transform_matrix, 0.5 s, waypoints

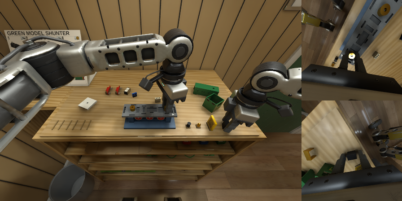R 359 -289 31, 0 0 -100, -94 35 0, 40. L 389 -58 93, -1 1 -100, 95 32 -1, 18. Base. Head 0 45. Camera 121 0 395, 71 0 -71, 0 -100 0
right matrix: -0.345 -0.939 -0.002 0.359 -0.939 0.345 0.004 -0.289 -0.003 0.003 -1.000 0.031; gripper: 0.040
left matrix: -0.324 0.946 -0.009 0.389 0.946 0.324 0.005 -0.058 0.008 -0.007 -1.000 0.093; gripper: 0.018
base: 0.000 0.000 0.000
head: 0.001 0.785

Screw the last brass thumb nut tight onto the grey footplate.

right matrix: -0.345 -0.939 -0.002 0.359 -0.939 0.345 0.004 -0.289 -0.003 0.004 -1.000 0.031
left matrix: -0.712 0.702 -0.010 0.389 0.702 0.712 0.001 -0.058 0.007 -0.006 -1.000 0.093; gripper: 0.033
